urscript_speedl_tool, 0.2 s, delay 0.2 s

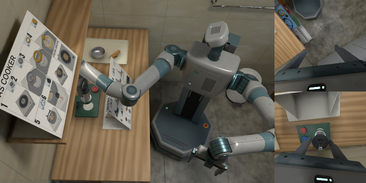R -292 1282 838, 0 100 0, -26 0 -97, 79. L 361 1158 327, 0 100 0, 89 0 -45, 128. Base. Camera 1505, 3 84 54, 100 -4 0

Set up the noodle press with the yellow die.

speedl(in_tool([0.000, 0.000, 0.000, 0.00, 0.00, -2.00]), a=5) # right
rq_move(98) # right
speedl(in_tool([0.000, 0.000, 0.000, 0.00, 0.00, 0.00]), a=5) # left
rq_move(0) # left
set_base([0.000, 0.000, 0.00])
